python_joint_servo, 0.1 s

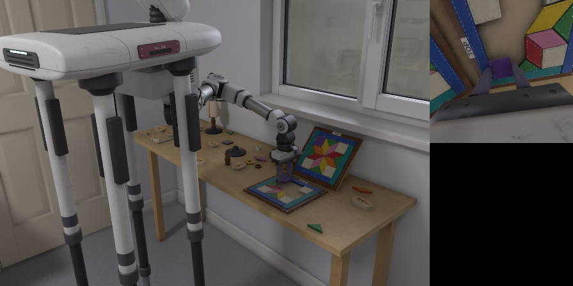R joints -27 92 108 120 97 73 6, 586 -213 35, 0 0 -100, -98 18 0, 44. Torso joints 622. Base. Camera -643 -947 741, 69 62 -36, 66 -75 -4
arm.servo_j([-0.467, 1.610, 1.886, 2.100, 1.699, 1.280, 0.110])
arm.gripper.move(0.044)
torso.move(0.622)
base.move(0.000, 0.000, 0.000)

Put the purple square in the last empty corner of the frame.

arm.servo_j([-0.468, 1.603, 1.896, 2.096, 1.710, 1.273, 0.111])
arm.gripper.move(0.041)
